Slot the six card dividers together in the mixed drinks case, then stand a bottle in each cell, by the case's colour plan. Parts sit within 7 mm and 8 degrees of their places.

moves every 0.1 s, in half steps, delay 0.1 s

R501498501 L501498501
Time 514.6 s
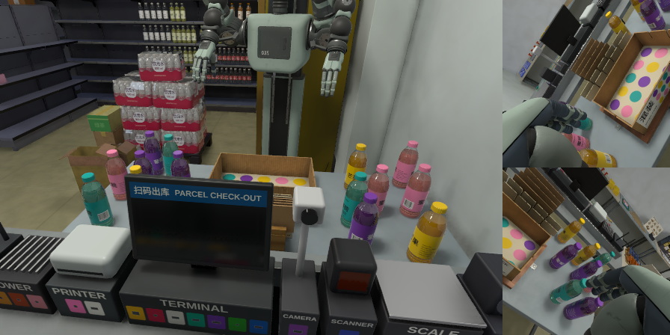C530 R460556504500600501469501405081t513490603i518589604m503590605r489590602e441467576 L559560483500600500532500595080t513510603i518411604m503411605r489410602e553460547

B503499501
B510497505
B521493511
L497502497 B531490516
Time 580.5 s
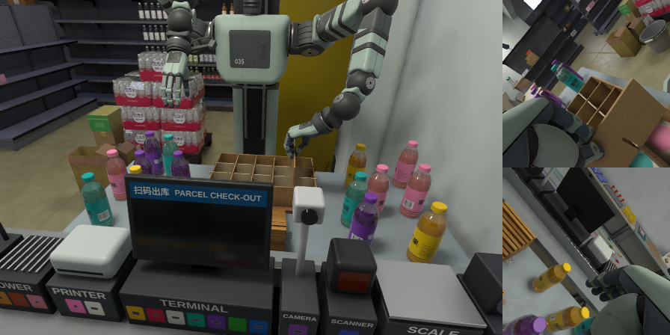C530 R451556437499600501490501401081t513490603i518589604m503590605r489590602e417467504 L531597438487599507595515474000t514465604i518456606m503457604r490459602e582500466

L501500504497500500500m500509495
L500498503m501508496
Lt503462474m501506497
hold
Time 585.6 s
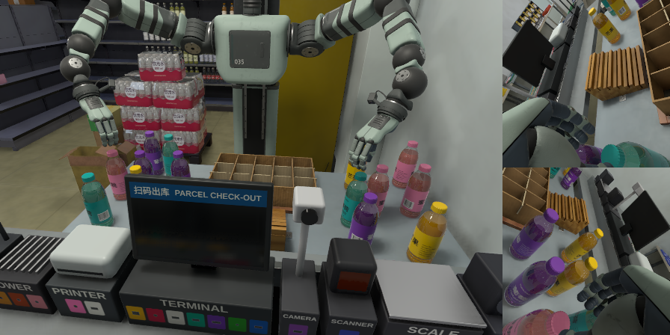C530 R399583432501600501570500428035t513516604i518563606m503564605r490564602e382498509 L567583402500600500583500556035t513485604i518437605m503437605r490436602e593497474

R501498504
hold
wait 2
R501512501500500503500
R501528501
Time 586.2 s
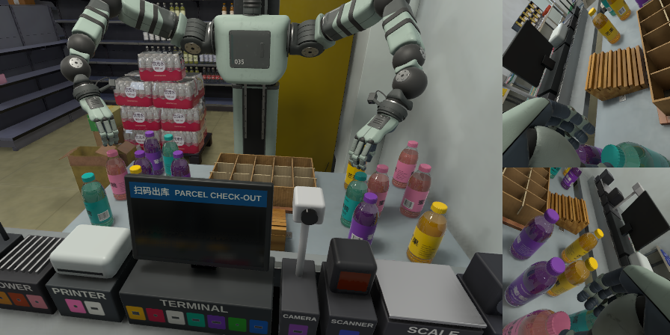C530 R399583432501600501570500428035t513516604i518563606m503564605r490564602e382499509 L567583402500600500583500556035t513485604i518437605m503437605r490436602e593497474

R501542501
R500546500t500502500i500497500m500498500r500498500
R501538501t500505500i500494500m500495500r500495500
R501524501i500494500r500495500
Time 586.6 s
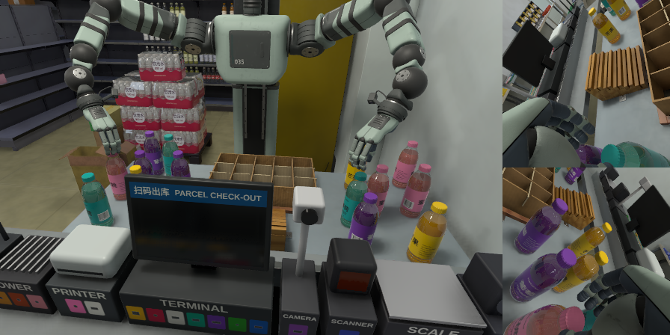C530 R399592432500600501570501428033t513517604i518562606m503563605r490563602e382503505 L567583402500600500583500556035t513485604i518437605m503437605r490436602e593497474

R500510503t500505500i500493500m500495500r500495500
Rt500504500i500493500m500495500r500495500
Rt500504500i500493500m500495500r500495500
Rt500501500i500499499m500501500r500495500
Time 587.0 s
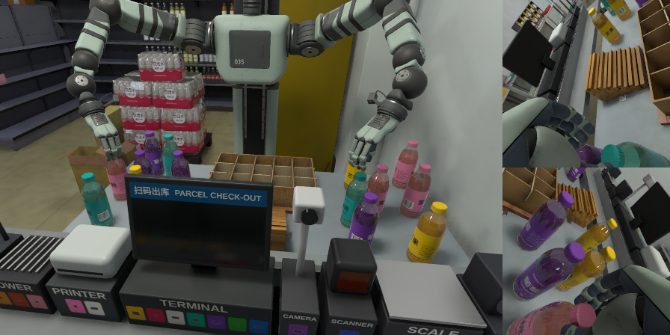C530 R399594432499600501570501428022t513522605i518555606m503557606r490557602e382504505 L567583402500600500583500556035t513485604i518437605m503437605r490436602e593497474

R500500503t500506498i500495498m500499499r500494500
Rt501513496i500492497m500497498
Rt501516495i499489497m500494498
hold
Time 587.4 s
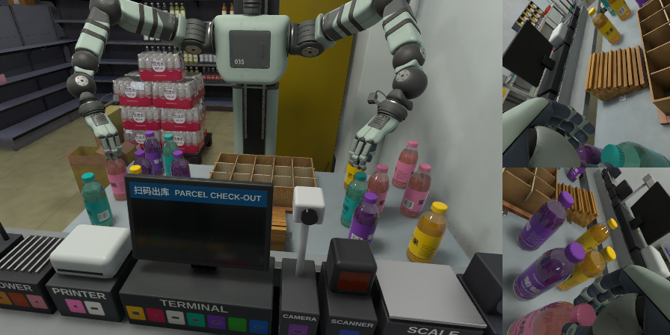C530 R399595432500600501570501428020t513523604i518554605m503558605r490551602e382504505 L567583402500600500583500556035t513485604i518437605m503437605r490436602e593497474

R500492503i499489497r500499500
R501482501
R501458501m501494498
R503430500497500500500
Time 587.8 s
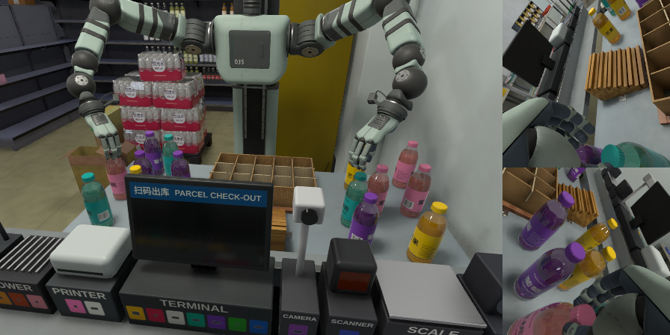C530 R399593432500600501570501428019t513524604i518553606m503557605r490549602e382502506 L567583402501600500583500556035t513485604i518437605m503437605r490436602e593497474

R501406501496502498500
R503388503496502498500e502460536
R501380501496502498500
R503382503497502497500
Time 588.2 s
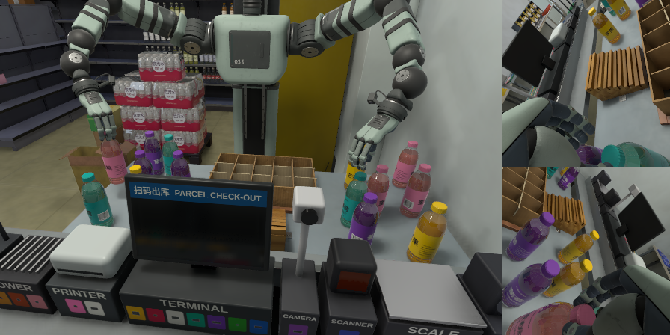C530 R399577432501600499569499428019t513524604i518553606m504557605r490549602e382496512 L567583402500600500583500556035t513485604i518437605m503437605r490436602e593497475

R504386502497504497500
R510390502495504497500
R522404504495504497500
R541422504495504497500
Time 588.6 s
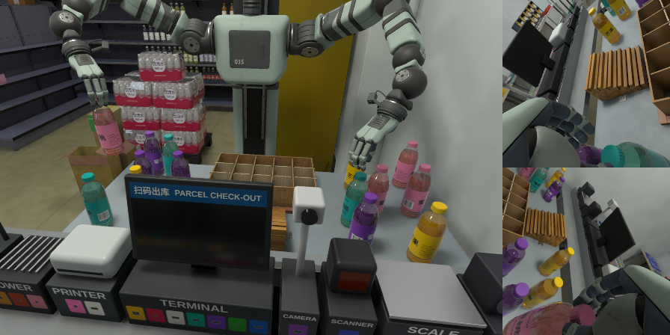C530 R400551432503600495567495426019t513524604i518553606m504557605r490549602e385486521 L567583402500600500583500556035t513485604i518437605m503437605r490436602e593497474

R564444502495504497500
R583470503495504497500
R599488503e506494492
R605502503496502496500e508496482
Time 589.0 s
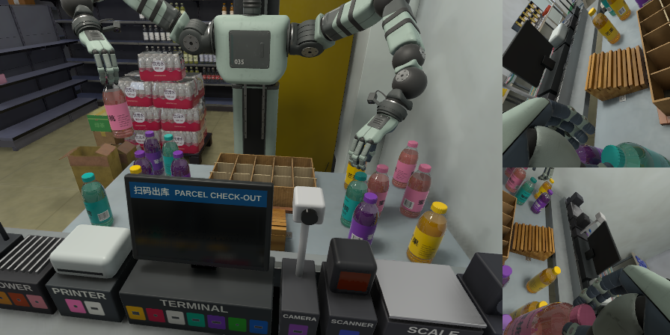C530 R415542432505600492564491424019t513524604i518553606m504557605r490549602e387483522 L567583402500600500583500556035t513485604i518437605m503437605r490436602e593497474

R609508502496504496500e516490475
R612508502495504497500
R613508504495504497500
R612510505495502497500
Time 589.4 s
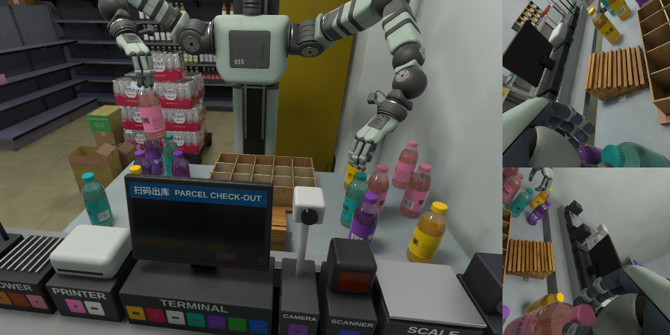C530 R438545432506599489562488423019t513524604i518553606m504557605r490549602e391479517 L567583402500600500583500556035t513485604i518437605m503437605r490436602e593497474

R610512503495502497500t502515495m500494498
R607514503496504496500
R605520503496504496500
R605528503493504495500
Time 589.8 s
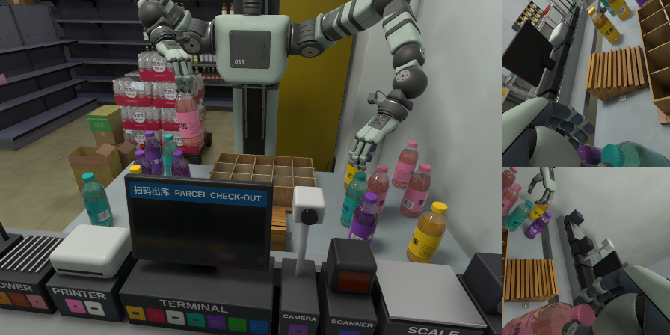C530 R461548432508599487560484422019t513524604i518553606m504557605r490549602e402475506 L567583402500600500583500556035t513485604i518437605m503437605r490436602e593497474

R598540504493504495500
R588550505493504495500
R572560506493504495500e554526431
R554562503493504495500
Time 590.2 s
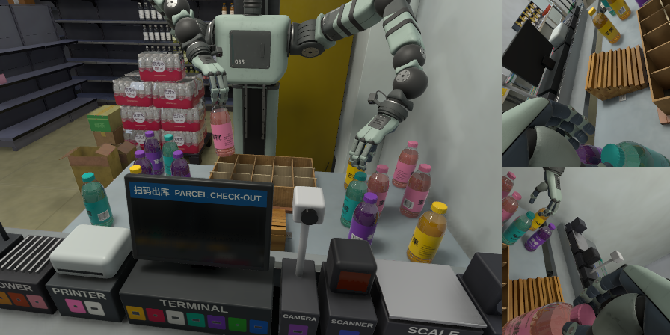C530 R481559432510598483557480421018t513524604i518553606m504557606r490549602e416476492 L567583402500600500583500556035t513485604i518437605m503437605r490436602e593497474

R534554502
R518536502496502498500
R505516503496502498500
hold
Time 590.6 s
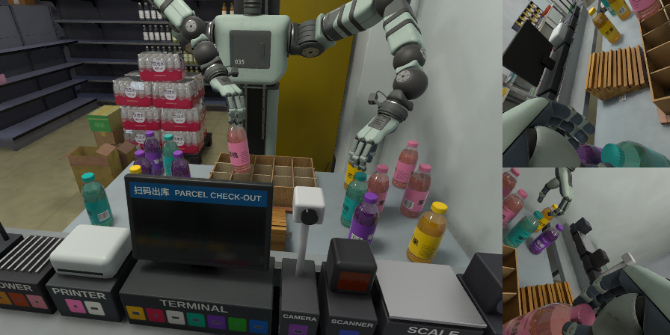C530 R488570432511597480555477420018t513524604i518553606m504557606r490549602e421481485 L567583402500600500583500556035t513485604i518437605m503437605r490436602e593497474

R498496504499500499500
hold
hold
hold
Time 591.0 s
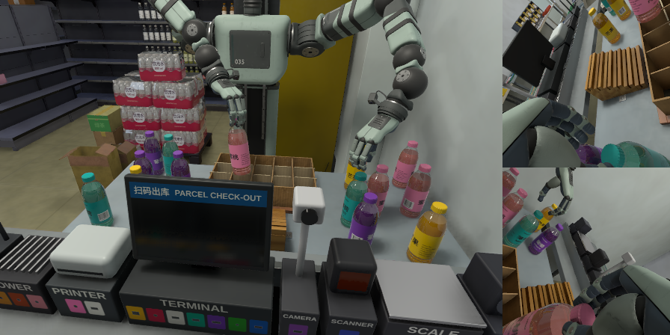C530 R488570432512597479555476420018t513524604i518553606m504557606r490549602e421481485 L567583402500600500583500556035t513485604i518437605m503437605r490436602e593497474

hold
R496494501
hold
R497494503
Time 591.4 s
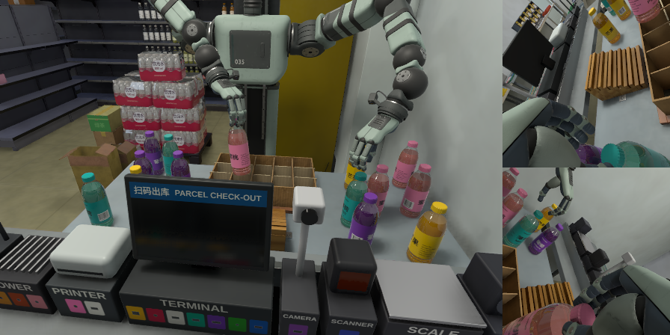C530 R488570432512597479555476420018t513524604i518553606m504557606r490549602e421481485 L567583402500600500583500556035t513485604i518437605m503437605r490436602e593497474

hold
hold
R497508503 L498510504
R497518503 L498526504497502500500t500498500i500501500m501501500r500502500
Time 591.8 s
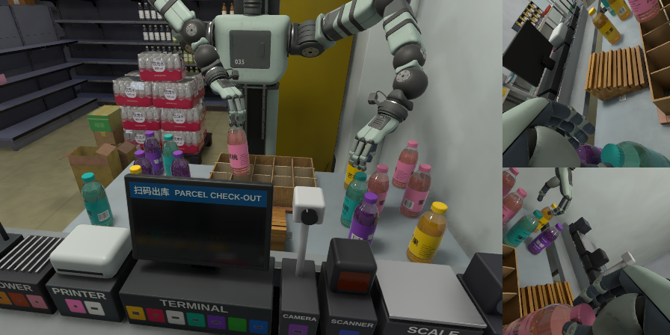C530 R488570432512597479555476420018t513524604i518553606m504557606r490549602e420482484 L567584402500600500583500556035t513485604i518437605m503437605r490436602e593497474

R497520503 L499538501t500495500i500505500m501504500r500505500
R497514503 L499542501t500495500r500505500
R496506504 L499534501500500500500t500495500i500504500m500504500r500505500
R495502507 L498522504t500496500i500504500m500504500r500505500
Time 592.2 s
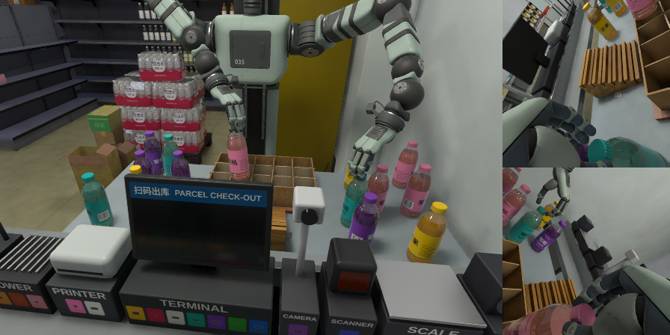C530 R487575432512597479555476420018t513524604i518553606m504557606r490549602e421484482 L567592402500600499583500556027t513481604i518441605m504440605r490441602e593502472

R494500508 L498510504t500496500i500504500m500504500r500505500
R495502507t501514496 Lt500501500i500504500m500499500r500505500
R497508503 Lt500499500i500501500m499500500
R501512501 Lt501493498i500502499m500502499
